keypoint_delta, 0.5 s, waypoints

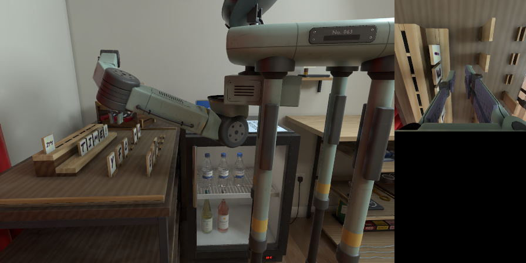R -347 197 930, -1 100 0, 100 1 5, 20. Base. Camera 1200, 0 26 97, 100 0 0

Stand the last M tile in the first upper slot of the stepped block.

R566514519502500499502500500 B500500500
